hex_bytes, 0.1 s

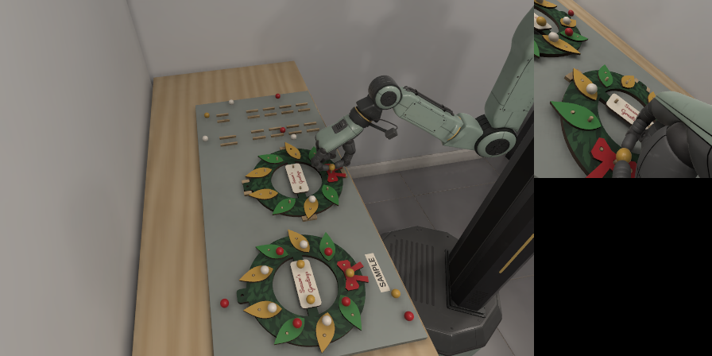R 165 735 738, -2 100 -1, -98 -2 -19, 6, tips 22 38 128, 24 73 130, 8 54 76, -14 52 68. Base. Camera 1636, -2 72 69, 100 3 0

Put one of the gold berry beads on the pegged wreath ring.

800800800800800800FFF800800800800800800800800800800800800800800800
